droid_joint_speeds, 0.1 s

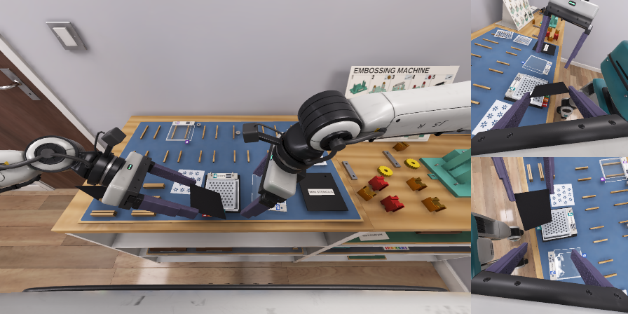R joints 102 38 -100 130 -91 65 21, 344 -47 979, 11 29 -95, 95 -32 1, 114. L joints 79 77 -94 129 -58 44 -34, 329 114 981, -1 -78 -63, -91 -25 32, 99. Torso joints 391. Base. Head 0 50. Camera 147 0 1355, 64 0 -77, 0 -100 0

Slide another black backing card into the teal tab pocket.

[-0.06, 0.32, 0.11, -0.03, 0.42, 0.00, -1.13, 0.11, -0.39, -0.18, 0.08, -0.09, 0.36, -0.39, -1.04, 0.26, 0.000, 0.000, 0.000, 0.00, 0.00, 0.00]
